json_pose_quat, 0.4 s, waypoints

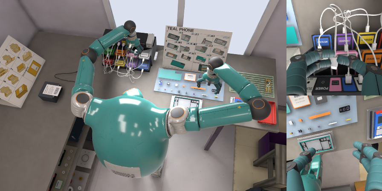R 329 -371 194, -1 0 -100, -19 -98 0, 85, tips 0 -51 146, 12 50 147, -12 50 147. L 552 123 152, -6 -2 -100, 13 99 -3, 7, tips 0 14 128, 12 -7 131, -12 -13 131. Base. Camera -357 -240 1348, 44 18 -88, 21 -97 -9
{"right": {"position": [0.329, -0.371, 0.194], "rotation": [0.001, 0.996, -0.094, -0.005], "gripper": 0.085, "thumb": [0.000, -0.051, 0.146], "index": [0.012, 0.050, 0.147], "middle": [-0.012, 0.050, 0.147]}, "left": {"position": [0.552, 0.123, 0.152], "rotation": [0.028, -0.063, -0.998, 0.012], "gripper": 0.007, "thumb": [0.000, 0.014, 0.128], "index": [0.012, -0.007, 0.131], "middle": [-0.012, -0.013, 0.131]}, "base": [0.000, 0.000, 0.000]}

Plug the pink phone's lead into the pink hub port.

{"right": {"position": [0.329, -0.370, 0.193], "rotation": [0.000, 0.996, -0.094, -0.005], "gripper": 0.084, "thumb": [0.000, -0.051, 0.145], "index": [0.012, 0.051, 0.146]}, "left": {"position": [0.595, 0.120, 0.144], "rotation": [0.024, -0.027, -0.999, 0.010], "gripper": 0.000, "thumb": [0.000, 0.002, 0.122], "index": [0.012, 0.003, 0.125], "middle": [-0.012, -0.003, 0.126]}}
